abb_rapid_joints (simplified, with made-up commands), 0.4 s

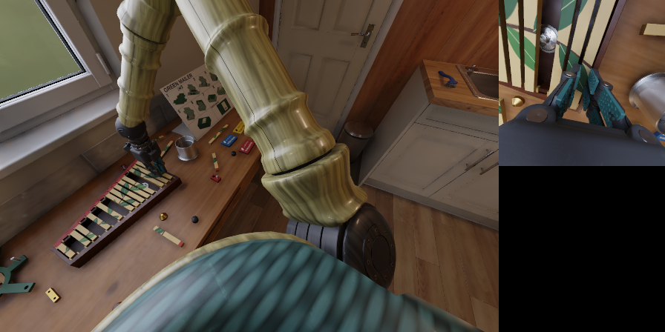R joints 132 8 17 105 -34 -34 17, 727 -132 798, 0 0 -100, 31 -95 0, 16. Torso joints 548. Base. Head -46 49. Camera 105 -56 1393, 46 -47 -76, -72 -70 0
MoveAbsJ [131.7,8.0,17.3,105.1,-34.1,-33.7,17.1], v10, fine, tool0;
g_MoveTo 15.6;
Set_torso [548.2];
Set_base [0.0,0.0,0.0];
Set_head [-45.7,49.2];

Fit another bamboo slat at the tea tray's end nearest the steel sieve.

MoveAbsJ [131.7,7.9,17.3,105.2,-34.1,-33.6,17.2], v10, fine, tool0;
g_MoveTo 25.8;
